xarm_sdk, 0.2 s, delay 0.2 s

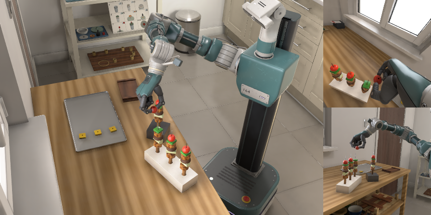R 575 -164 995, 6 34 -94, 98 -18 0, 12, tips 17 27 106, 18 65 108, 6 44 65, -10 42 59, -21 41 53. Base. Camera 1335 469 1820, -61 -48 -63, -63 78 2
arm.set_servo_cartesian([574.8, -164.2, 995.2, -179.9, -20.4, 79.7])
arm.set_gripper_position(105)
arm.move_thumb(17.1, 27.5, 106.1)
arm.move_index(17.5, 64.7, 107.6)
arm.move_middle(6.5, 43.9, 65.2)
arm.move_ring(-10.0, 41.8, 58.6)
arm.move_little(-21.4, 40.7, 53.1)
base.move(0.0, 0.0, 0.0)

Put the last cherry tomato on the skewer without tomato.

arm.set_servo_cartesian([578.3, -149.4, 992.3, -179.8, -20.4, 79.8])
arm.set_gripper_position(79)
arm.move_thumb(17.0, 29.4, 105.0)
arm.move_index(17.7, 61.0, 106.2)
arm.move_middle(6.5, 43.9, 65.9)
arm.move_ring(-10.5, 41.4, 59.0)
arm.move_little(-20.9, 40.7, 53.1)
